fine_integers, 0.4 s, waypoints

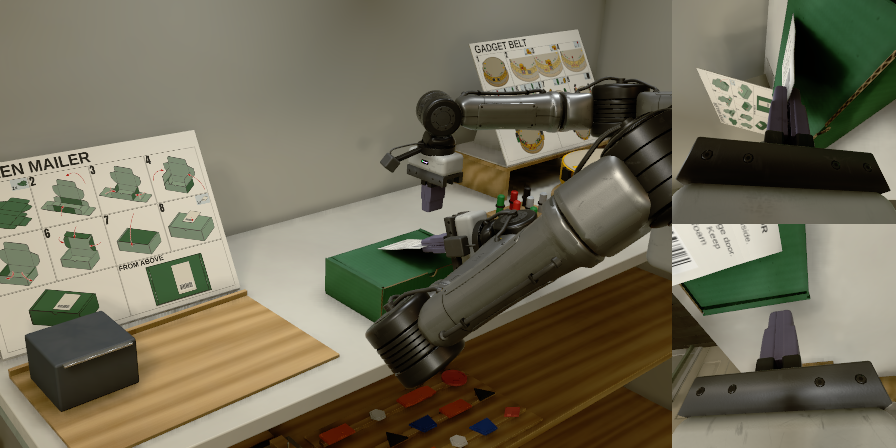R 607 -23 135, 0 0 -100, 100 -1 0, 0. L 512 70 110, 93 16 -34, -34 0 -94, 0. Base. Camera -373 1031 673, 71 -59 -38, -63 -77 2
60727,-2265,13465,-22300,-22053,10,0,51203,6979,10988,-15048,13502,-8807,37,0,0,0

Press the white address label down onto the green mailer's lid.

60564,2988,11838,-22303,-22060,8,0,51146,7012,8726,-15037,13505,-8819,0,8,-3,1
